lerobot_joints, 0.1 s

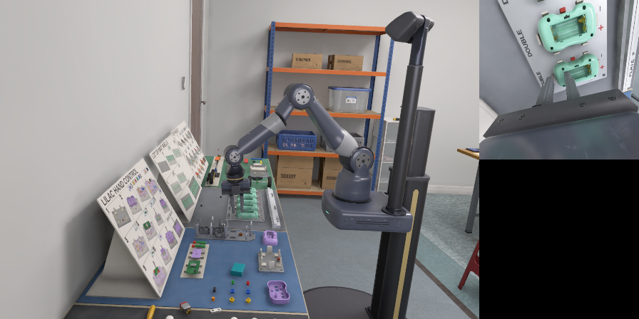R joints -12 53 76 2 58 100, 537 106 26, -12 0 -99, -99 0 12, 24. Torso joints 470. Base. Camera 542 1524 582, 0 -97 -24, -100 -1 4
{"j1.pos": -11.7, "j2.pos": 52.5, "j3.pos": 75.9, "j4.pos": 2.0, "j5.pos": 58.3, "j6.pos": 100.4, "grip.pos": 21, "t1.pos": 469.6, "forward.pos": 0.0, "left.pos": 0.0, "turn_left.pos": 0.0}

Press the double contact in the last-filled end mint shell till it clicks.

{"j1.pos": -11.8, "j2.pos": 53.1, "j3.pos": 76.8, "j4.pos": 1.9, "j5.pos": 56.5, "j6.pos": 100.5, "grip.pos": 21, "t1.pos": 468.5, "forward.pos": 0.1, "left.pos": 0.0, "turn_left.pos": 0.0}
